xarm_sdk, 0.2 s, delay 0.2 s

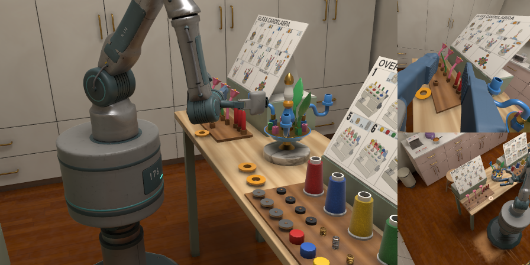R 361 159 966, -6 100 -5, 100 6 0, 46. Base. Camera 735 -1112 1330, -32 88 -36, 94 33 -5
arm.set_servo_cartesian([361.1, 158.6, 965.8, -178.2, -87.0, 91.7])
arm.set_gripper_position(436)
base.move(0.0, 0.0, 0.0)

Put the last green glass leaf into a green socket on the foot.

arm.set_servo_cartesian([287.6, 175.5, 991.0, -176.9, -71.7, 128.7])
base.move(0.0, 0.1, 0.0)
